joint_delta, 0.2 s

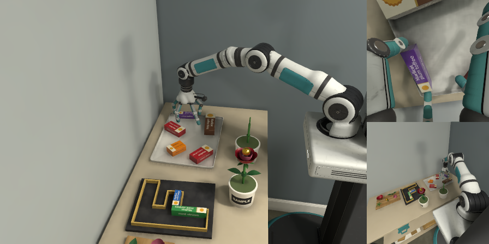R joints 24 67 52 0 61 -48, 717 -286 36, 0 0 -100, 91 41 0, 116, tips 0 -65 147, 112 -36 130, 39 54 147, -39 54 147, -111 -36 131. Torso joints 677. Base. Camera 383 1136 1001, 20 -80 -57, -97 -22 -3

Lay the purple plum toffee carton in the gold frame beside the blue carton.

R500500500500500500486t500505500i501499499m496495500r506493500l498499498 B500500500
